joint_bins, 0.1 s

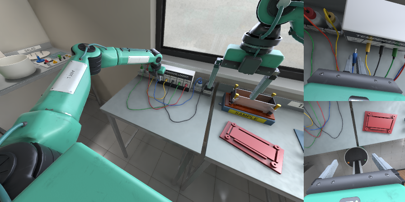R joints 110 24 -81 101 -68 103 -99, 499 -44 1207, 0 0 -100, 0 -100 0, 110. L joints 99 36 -115 64 96 -58 28, 813 344 950, 34 -1 -94, 1 -100 1, 13. Torso joints 633. Camera 129 40 1429, 64 34 -69, 47 -88 0

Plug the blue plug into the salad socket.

128 128 128 128 128 128 128 255 124 125 130 119 130 129 122 0 128
